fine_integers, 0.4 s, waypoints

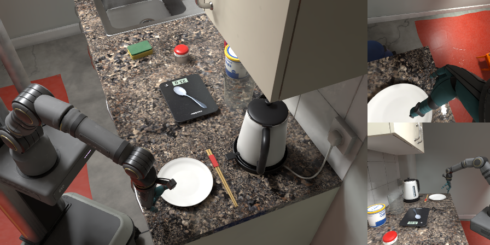R 552 5 71, 25 62 -75, -26 -70 -67, 56, tips 13 -7 104, 13 88 104, 5 37 63. Camera 873 -454 1055, -30 58 -76, 91 42 -4
55218,546,7123,-23801,4416,-1847,5636,1334,-671,10411,1291,8775,10428,502,3675,6283

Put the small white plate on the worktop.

56051,3154,7031,-25365,-841,-1460,2887,1348,1280,9073,1296,6725,9172,483,3707,6328
